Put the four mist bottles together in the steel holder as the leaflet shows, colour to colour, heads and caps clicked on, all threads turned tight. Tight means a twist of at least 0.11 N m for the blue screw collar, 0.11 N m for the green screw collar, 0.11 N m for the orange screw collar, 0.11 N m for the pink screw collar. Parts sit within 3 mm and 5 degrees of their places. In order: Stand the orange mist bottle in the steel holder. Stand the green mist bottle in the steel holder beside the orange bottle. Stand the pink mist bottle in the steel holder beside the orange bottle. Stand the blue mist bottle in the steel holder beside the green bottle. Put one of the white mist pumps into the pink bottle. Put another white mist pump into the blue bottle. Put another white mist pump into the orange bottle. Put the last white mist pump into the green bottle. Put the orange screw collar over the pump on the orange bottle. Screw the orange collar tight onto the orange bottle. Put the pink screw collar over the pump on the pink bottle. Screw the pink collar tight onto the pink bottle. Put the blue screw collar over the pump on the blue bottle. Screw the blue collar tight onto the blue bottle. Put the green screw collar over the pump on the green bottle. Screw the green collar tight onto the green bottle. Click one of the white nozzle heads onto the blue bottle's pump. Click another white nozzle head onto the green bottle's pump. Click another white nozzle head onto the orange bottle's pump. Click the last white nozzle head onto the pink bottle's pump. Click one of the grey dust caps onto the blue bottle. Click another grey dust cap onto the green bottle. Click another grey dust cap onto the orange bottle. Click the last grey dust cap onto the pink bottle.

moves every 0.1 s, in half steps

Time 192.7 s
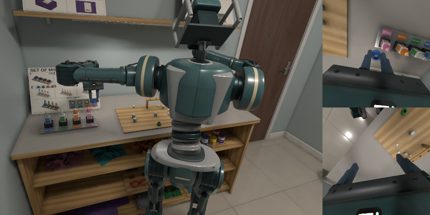C526 R558605541499600500401499516110e627564514 L408631516500600500411500454025e412566441

L461492485500456500500
hold
L498500501
hold
L495500497500496500500
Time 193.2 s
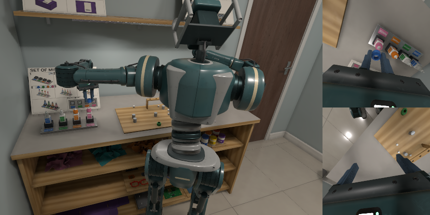C526 R558605541499600500401499517110e627564514 L403630514500600500422500438025e412566440

L472494489500470500500
L449488478500440500500
L435486474500426500500
L433486472501424502500e503504487
L433486472501424502500e502508491
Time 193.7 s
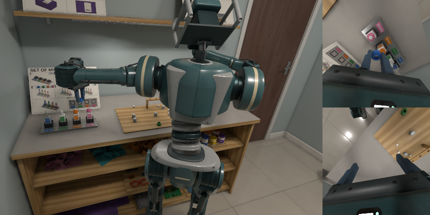C526 R558605541499600500401499516110e627564514 L391627508500600500461500408025e413566437

L433486472500424500500
L431486473500426500500
L433488472501426502500
L433488472499426502500
L433486472498426501500
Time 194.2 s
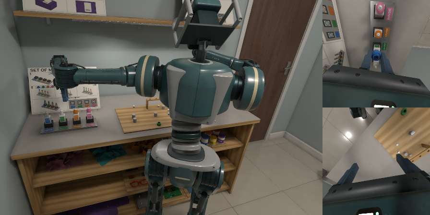C526 R558605541499600500401499516110e627564514 L373624500500600500528500404025e413565437

L433486472500424500500e496502516
L433490474501424502500e494508518
L433496474501426502500e494504524
L435508474500426500500
L447530479500426500500
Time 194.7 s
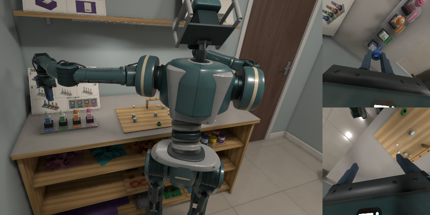C526 R558605541499600500401499516110e627564514 L356622493501600500583499444025e412566443

L463548487499430502500
L481552492499446502500
L493542498500466500500
L500528500500482500500
L500516500500490500500
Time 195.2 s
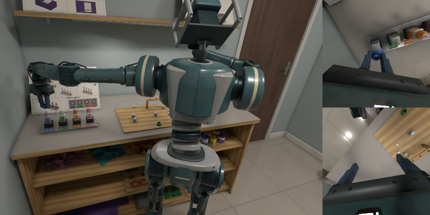C526 R558605541499600500401499516110e627564514 L351633491500600499599500484025e411568447

hold
hold
hold
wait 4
L501506498
L502512493
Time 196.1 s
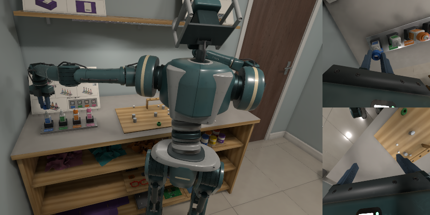C526 R558605541499600500401499516110e627564514 L351634491500600499599500485025e411568447

L501518496
L499522498
L500522500
L500520500
L500518500
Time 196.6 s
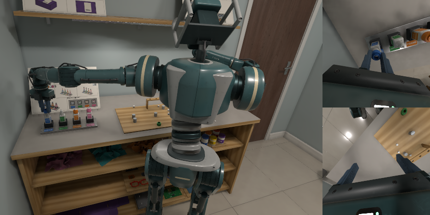C526 R558605541499600500401499516110e627564514 L351640490500600499599500485025e411569448

L500516500
L500514500
L500512500500506500500
L500512500500542500500
L500512500500582500500
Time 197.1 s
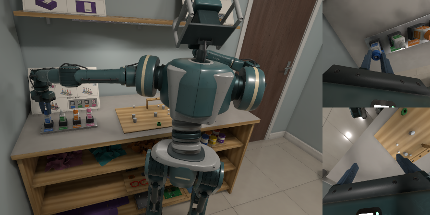C526 R559605541499600501401499516110e627564514 L351642490499600499597501474025e411570448

L500512500499602498500
L499510498499606498500
L500508500499608498500
L500502500500606500500
L500502500500606500500e501508498
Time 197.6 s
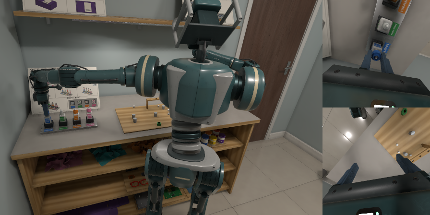C526 R558605541499600500401499517110e627564514 L351643490500600499535499407025e411571448

L500502500500608500500
L498502501500608500500
L498500501500606500500
L500500500500606500500
L500502500500606500500
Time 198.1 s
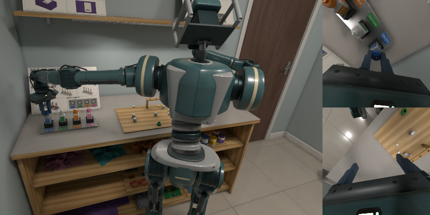C526 R558605541499600500401499517110e627564514 L351643490500600499443499418025e411572448

L500502500500606500500
L500500500500606500500
L500500500500606500500
L500502500502606499500
L500502500499606498500
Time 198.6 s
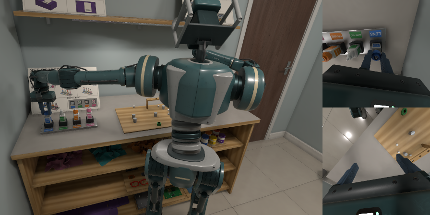C526 R558605541499600500401499516110e627564514 L351643490499600499400499500025e411572447

L500500500499604498500e501508502
L500502500500606500500
L500502500502608499500
L500500500500606500500
L500502500499606498500
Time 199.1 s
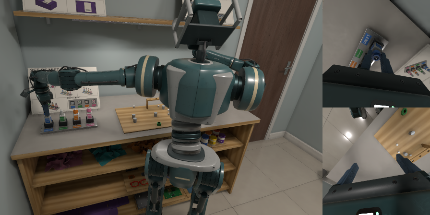C526 R558605541499600500401499517110e627564514 L351643490499600500443500582025e411573447

L500502500499606498500
L502500499500606500500
L502500499500606500500
L500502500500600500500
L500500500500564500500
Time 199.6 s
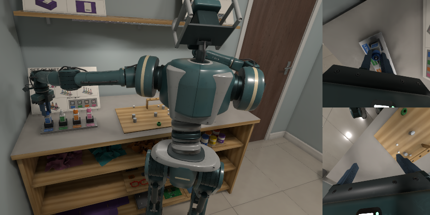C526 R558605541499600500401499516110e627564514 L351643490500600500533501594025e411573448

hold
hold
hold
L499500498500500500510
L499500498500500500509
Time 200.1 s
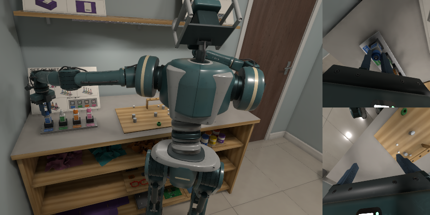C526 R558605541499600500401499516110e627564514 L351643490500600500543501590030e411573447

L500500500
hold
L501500502498476501500
L500498500498432501500
L500498500500398500500e500504500
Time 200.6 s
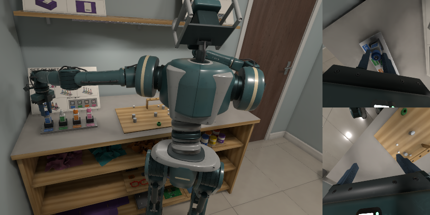C526 R558605541499600500401499516110e627564514 L351643490499600499523501597034e411572448

L500498500500386500500
L500500500500384500500
L500500500500384500500
L500500500500386500500
L500500500500384500500
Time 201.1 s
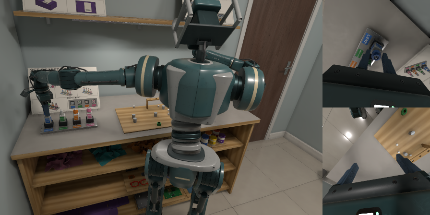C526 R558605541499600500401499516110e627564514 L351643490500600499427501569034e411572448

L500500500500386500500
L502500499500386500500
L500500500500384500500e500504500
L500500500500386500500
L500500500500386500500
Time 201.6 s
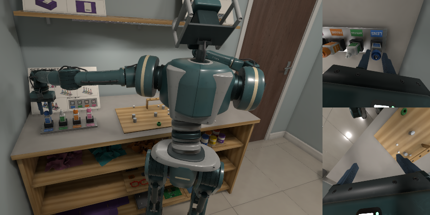C526 R558605541499600500401499516110e627564514 L351643490500600500404500472034e411572448

L500500500498386501500
L500500500500386500500
L500500500501386502500
L499500498500384500500
L500500500500386500500
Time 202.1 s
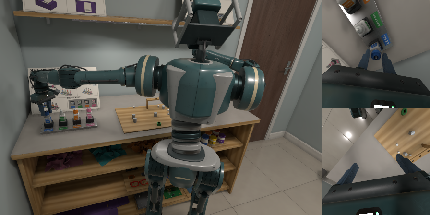C526 R558605541499600500401499516110e627564514 L351643490500600499476499403034e411571448

L501500502500384500500e500506500
L501500502500386500500
L500500500500386500500
L499500498500384500500
L500500500500408500500
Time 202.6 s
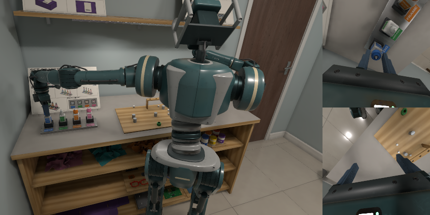C526 R558605541499600500401499517110e627564514 L351643490500600499572499430034e411571448

L500500500500454500500
hold
hold
L500500500500502500479
hold
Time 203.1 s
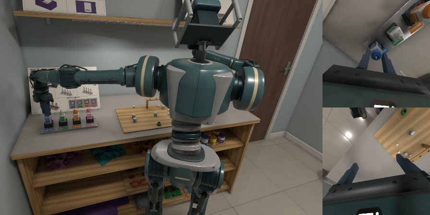C526 R558605541499600500401499516110e627564514 L351643490500600499584500446029e411571448

hold
hold
hold
hold
L500500500500524500500
L500500500500568500500
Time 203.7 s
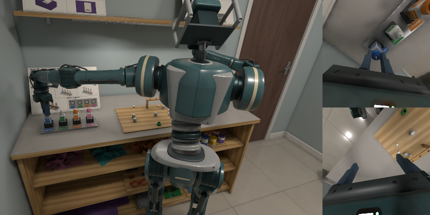C526 R558605541499600500401499516110e627564514 L351643490500600499577500436025e411571448

L500502500500602500500
L500502500500614500500
L500502500500616500500
L500502500500616500500
L500502500500614500500
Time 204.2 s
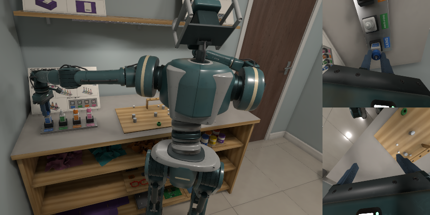C526 R558605541499600500401499516110e627564514 L351643490499600499485499401025e411571448

L500502500499614498500
L500502500499616498500
L500502500500614500500
L502502499500614500500
L500502500499614498500e504510499
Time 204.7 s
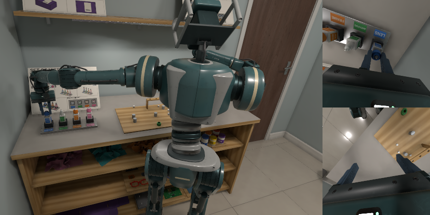C526 R558605541499600500401499516110e627564514 L351643490499600499407499464025e411571448

L500502500499614498500
L499502498499614498500
L501502498500616500500
L502502499500614500500
L500502500499614498500
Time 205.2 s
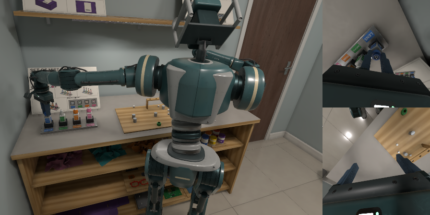C526 R558605541499600500401499516110e627564514 L351643490499600500421500561025e411573447

L500502500499616498500
L499502498500616500500
L499502498500614500500
L499502498498614501500
L500502500498616501500
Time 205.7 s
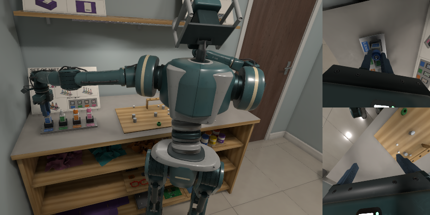C526 R558605541499600500401499517110e627564513 L351643490500600499514501599025e411573448

L499502498500590500500
L499502498500546500500
hold
hold
L500502500498500501510
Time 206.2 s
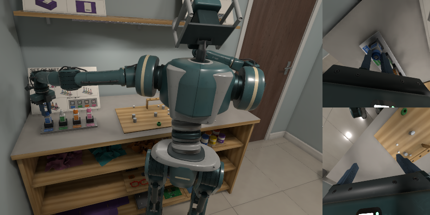C526 R558605541499600500401499517110e627564514 L351643490500600500543500590025e411573447

L500502500498500501509
hold
hold
L500498500500492500500
L500498500500456500500
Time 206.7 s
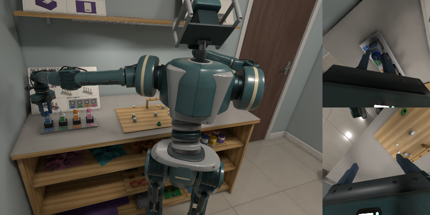C526 R558605541499600500401499516110e627564514 L351643490499600499538501592034e411573448

L500498500500416500500e500506500
L500500500500396500500
L500500500500392500500
L500500500500390500500
L501500502500392500500
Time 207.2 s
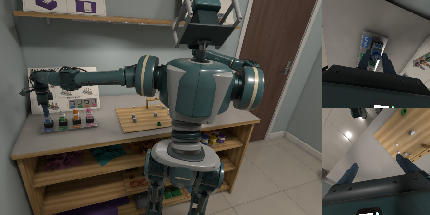C526 R558605541499600500401499516110e627564514 L351643490500600499448501585034e411573448

L500500500500390500500
L500500500500392500500
L500500500500392500500
L500500500500392500500
L500500500500392500500
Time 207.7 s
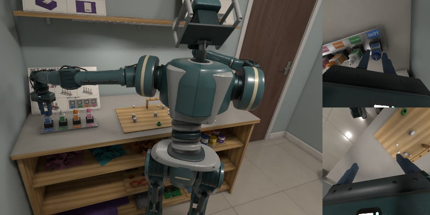C526 R558605541499600500401499516110e627564514 L351643490500600499400500504034e411572448

L500500500500390500500e503504495
L500500500498390501500
L500500500498392501500
L500500500500392500500
L500500500501390502500
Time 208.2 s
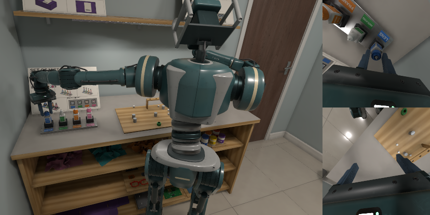C526 R558605541499600500401499517110e627564514 L351643490500600499442499418034e411572448

L500500500500390500500
L500500500500392500500
L500500500500392500500
L500500500500392500500
L500500500500390500500e500504500
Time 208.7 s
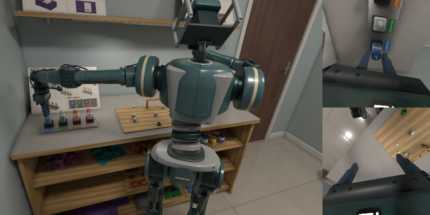C526 R558605541499600500401499516110e627564514 L351643490500600499537499407034e411571448

L500500500500390500500
L502500499500392500500
L500500500500400500500
L499500498500436500500
hold
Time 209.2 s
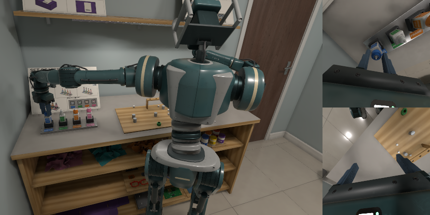C526 R558605541499600500401499516110e627564514 L351643490500600499591500460034e411571448

L500500500500496500500
hold
hold
L500500500500500500479
L500500500500508500500
L500500500500544500500
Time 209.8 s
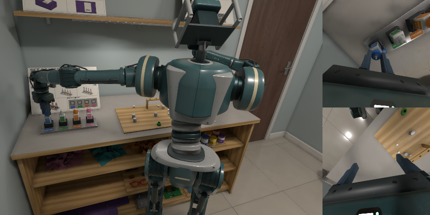C526 R558605541499600500401499516110e627564514 L351643490500600499591500458025e411571448

L500502500500584500500
L500502500500604500500
L500502500500610500500
L500502500500610500500
L502502499500608500500
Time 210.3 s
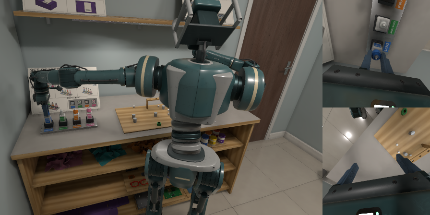C526 R558605541499600500401499516110e627564514 L351643490499600499526499403025e411571448

L502502499500608500500
L500502500499608498500
L500502500499608498500e499510504
L500502500500608500500
L502502499500608500500
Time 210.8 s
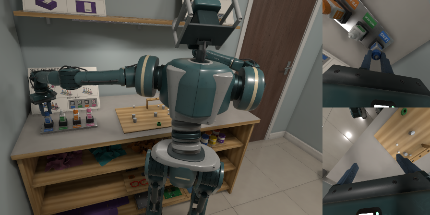C526 R558605541499600500401499516110e627564514 L351644490499600500434499425025e411572448

L502502499500608500500
L500502500499610498500
L500502500499610498500
L500502500499608498500
L501502498500608500500
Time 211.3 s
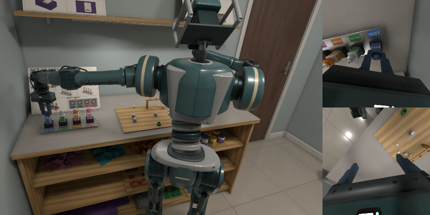C526 R558605541499600500401499516110e627564514 L351644490500600500401500514025e411572448

L501502498500610500500
L499502498500610500500
L500502500498608499500
L500502500498610499500
L499502498500610500500e498510501
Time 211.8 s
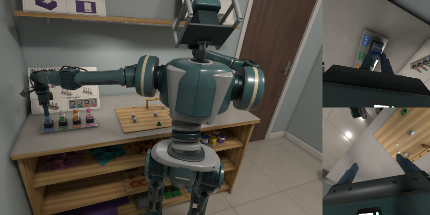C526 R558605541499600500401499517110e627564514 L351644490500600499458501591025e411572448

L499502498500608500500
L499502498500608500500
L499502498500602500500
L499502498500564500500
L500502500498524501500
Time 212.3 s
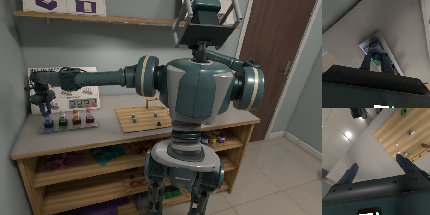C526 R558605541499600500401499517110e627564514 L351644490500600500541500591025e411574448

hold
hold
L499502498500500500510
L499502498500500500509
hold
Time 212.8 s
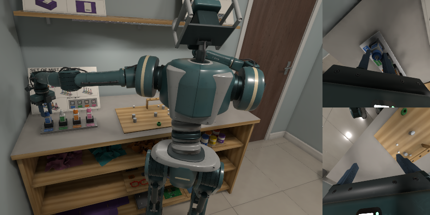C526 R558605541499600500401499516110e627564514 L351644489500600499543501590035e411574447

hold
L501500502500492500500
L501498502500454500500
L500498500500412500500
L500498500500390500500
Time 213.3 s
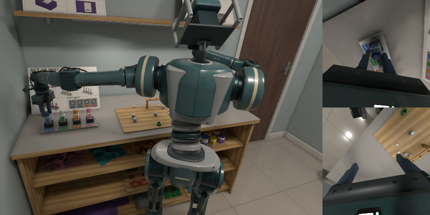C526 R558605541499600500401499516110e627564514 L351644490500600499513501599034e411573448

L500500500500386500500
L500500500500388500500
L500500500500388500500
L500500500500386500500e501504498
L500500500500386500500
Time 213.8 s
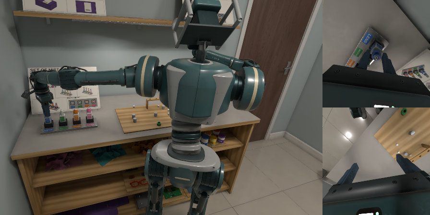C526 R558605541499600500401499516110e627564514 L351644490500600500422500562034e411573448

L500500500500384500500
L500500500498386501500
L501500502500386500500
L500500500500386500500
L500500500500386500500
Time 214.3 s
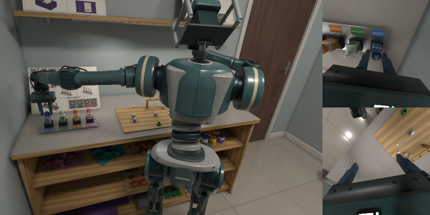C526 R558605541499600500401499517110e627564514 L351644490500600500407500464034e411572448

L500500500500386500500
L500500500500386500500e500502500
L500500500500386500500
L499500498500386500500
L499500498500386500500
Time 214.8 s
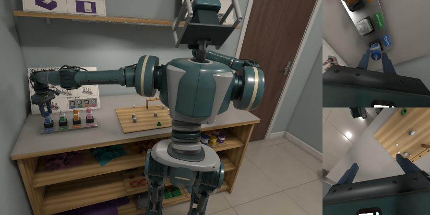C526 R558605541499600500401499516110e627564514 L351644490500600499483499401034e411572448

L500500500500386500500
L501500502500388500500
L500500500500386500500
L500500500500386500500e500502500
L500500500500386500500
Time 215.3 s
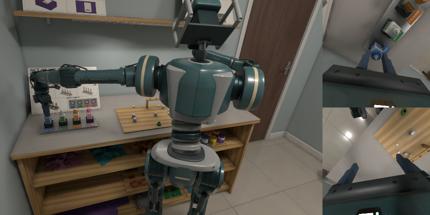C526 R558605541499600500401499516110e627564514 L351644490500600499576500436034e411571448

L500500500498386501500
L500500500498386501500
L500500500501388502500
L500500500501388502500
L500500500500394500500e499502502
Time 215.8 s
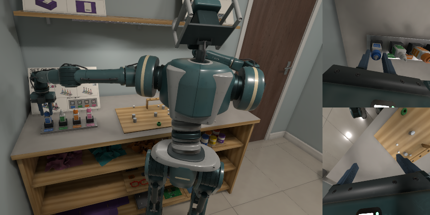C526 R558605541499600500401499517110e627564514 L351644490499600499594501533034e411570448

L500500500500432500500
hold
L500500500500496500500
hold
hold
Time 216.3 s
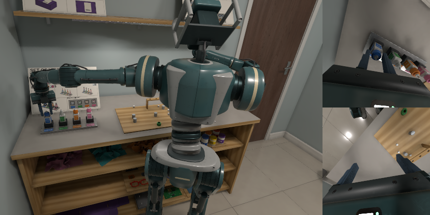C526 R558605541499600500401499516110e627564514 L351644490500600499580501560034e411570449

L500500500500500500479
hold
hold
hold
L500500500500508500500
